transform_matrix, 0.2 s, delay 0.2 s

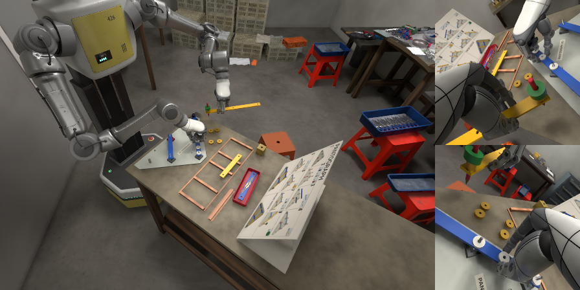R 553 39 44, 0 0 -100, 71 70 0, 7, tips 16 34 134, 17 67 135, 7 47 77, -11 44 69. L 549 224 108, 0 0 -100, -70 71 0, 16, tips 15 -32 134, 26 -64 135, 7 -65 134, -11 -47 61. Base. Camera 1032 -496 822, -37 55 -75, 81 58 3
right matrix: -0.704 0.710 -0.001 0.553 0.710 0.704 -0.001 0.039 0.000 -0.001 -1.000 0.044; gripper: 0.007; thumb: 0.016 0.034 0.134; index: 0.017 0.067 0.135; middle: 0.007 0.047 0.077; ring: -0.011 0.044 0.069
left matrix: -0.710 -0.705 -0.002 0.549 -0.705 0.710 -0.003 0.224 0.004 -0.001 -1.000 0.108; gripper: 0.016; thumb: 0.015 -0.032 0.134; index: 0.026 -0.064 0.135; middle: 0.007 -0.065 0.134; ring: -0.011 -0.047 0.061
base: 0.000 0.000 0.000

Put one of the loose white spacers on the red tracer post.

right matrix: -0.704 0.710 -0.001 0.553 0.710 0.704 -0.001 0.039 0.000 -0.002 -1.000 0.046; gripper: 0.000; thumb: 0.017 0.040 0.133; index: 0.017 0.062 0.134; middle: 0.007 0.047 0.073; ring: -0.011 0.044 0.065
left matrix: -0.710 -0.705 -0.002 0.549 -0.705 0.710 -0.002 0.224 0.003 0.000 -1.000 0.108; gripper: 0.002; thumb: 0.010 -0.048 0.129; index: 0.024 -0.057 0.132; middle: 0.006 -0.058 0.132
